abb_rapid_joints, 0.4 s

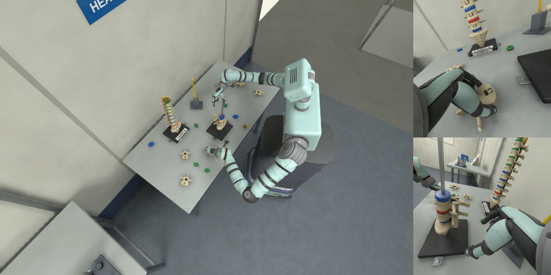R joints 39 42 -10 101 104 -90 32, 523 -167 853, -25 42 -87, 82 56 4, 41, tips 13 3 105, 12 76 105, 5 36 62. L joints 42 51 -52 107 41 -56 93, 519 124 719, 1 -42 -91, -100 -2 0, 27, tips 13 -11 104, 13 -65 105, 5 -37 60. Torso joints 178. Base. Camera 389 714 2056, 12 -45 -89, -98 -20 -4
T_ROB_R: MoveAbsJ [38.6,41.8,-10.5,100.8,103.6,-89.9,32.5], vmax, fine, tool0;
T_ROB_R: g_MoveTo 40.5;
T_ROB_R: Set_thumb [13.2,2.9,104.5];
T_ROB_R: Set_index [12.3,75.7,105.2];
T_ROB_R: Set_middle [5.5,36.4,62.0];
T_ROB_L: MoveAbsJ [42.1,50.7,-52.2,107.3,41.4,-55.9,93.4], vmax, fine, tool0;
T_ROB_L: g_MoveTo 27.4;
T_ROB_L: Set_thumb [13.0,-10.8,104.3];
T_ROB_L: Set_index [13.5,-64.8,105.1];
T_ROB_L: Set_middle [5.0,-36.8,59.8];
Set_torso [177.6];
Set_base [0.0,0.0,0.0];

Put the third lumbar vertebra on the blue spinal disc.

T_ROB_R: Set_thumb [13.1,3.3,104.5];
T_ROB_R: Set_index [12.3,75.6,105.2];
T_ROB_R: Set_middle [5.5,36.2,61.1];
T_ROB_L: MoveAbsJ [42.3,50.8,-52.1,107.7,41.7,-56.4,93.6], vmax, fine, tool0;
T_ROB_L: g_MoveTo 12.4;
T_ROB_L: Set_thumb [13.9,-28.6,101.3];
T_ROB_L: Set_index [15.0,-47.9,102.1];
T_ROB_L: Set_middle [5.0,-36.9,55.9];
